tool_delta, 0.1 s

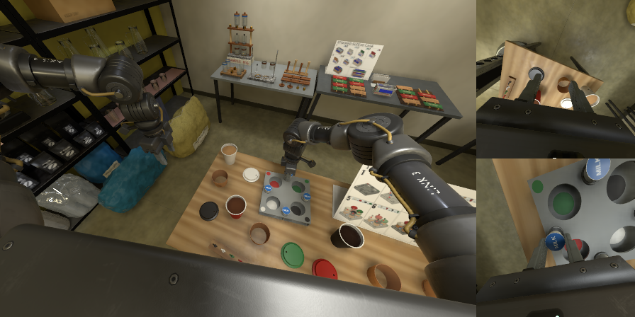R 257 689 426, 13 99 -3, -29 1 -96, 34. L -265 466 371, 0 100 0, 18 0 98, 55. Base. Camera 776, 0 80 61, 100 0 0

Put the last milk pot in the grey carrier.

R498500518500500499494 L500500500 B500500500
